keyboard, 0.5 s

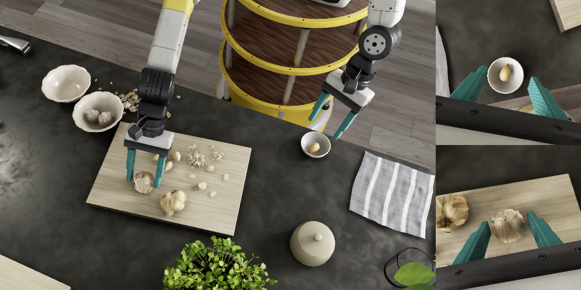R -174 900 425, -19 85 -50, -98 -10 20, 62. L 303 831 554, -24 94 -23, -70 0 72, 69. Camera 951, 2 86 51, 100 -2 0

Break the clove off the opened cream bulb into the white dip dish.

R> d12 r62 w34 z28
